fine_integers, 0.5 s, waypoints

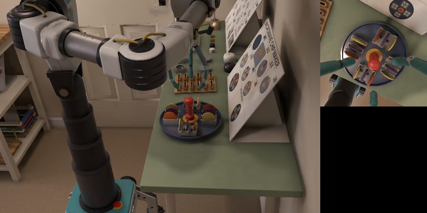R 444 -48 1030, 0 0 -100, -8 -100 0, 76, tips 0 -45 200, 38 22 199, -38 22 200. Base. Camera 498 -1119 1680, -13 81 -57, 99 9 -9
44405,-4837,102988,-31379,1307,12,7562,0,-4459,19966,3790,2205,19937,-3829,2207,19980,0,0,0

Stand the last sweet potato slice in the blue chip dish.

44581,-4822,103102,-31372,1301,-52,9038,0,-5141,19961,4445,2599,19933,-4491,2600,19975,2,-5,2
